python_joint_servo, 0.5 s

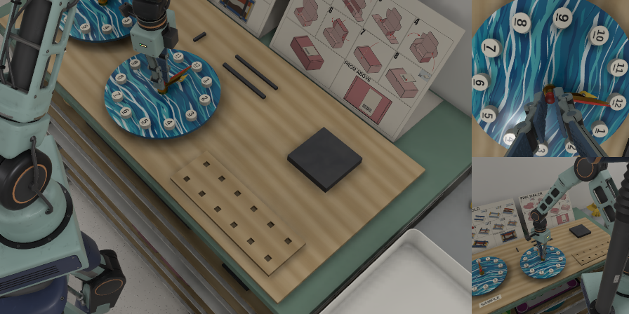R joints -35 33 11 110 -11 38 -82, 361 326 88, 0 0 -100, 70 72 0, 14. Torso joints 427. Base. Camera 187 -651 1192, 20 53 -83, 94 -35 0
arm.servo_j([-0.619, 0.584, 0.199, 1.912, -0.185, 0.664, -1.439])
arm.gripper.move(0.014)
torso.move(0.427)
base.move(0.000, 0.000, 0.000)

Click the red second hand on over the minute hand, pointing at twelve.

arm.servo_j([-0.622, 0.592, 0.198, 1.901, -0.185, 0.676, -1.438])
arm.gripper.move(0.054)
